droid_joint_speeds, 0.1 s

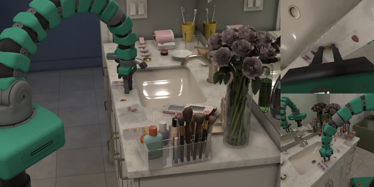R joints -11 20 12 18 -16 16 -107, 648 -27 12, 0 0 -100, -95 -30 0, 30. Torso joints 384. Camera -801 -1218 934, 71 55 -45, 60 -80 -3

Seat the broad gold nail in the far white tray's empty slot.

[0.00, 0.00, 0.00, 0.00, 0.00, 0.00, 0.00, 0.80, 0.000]
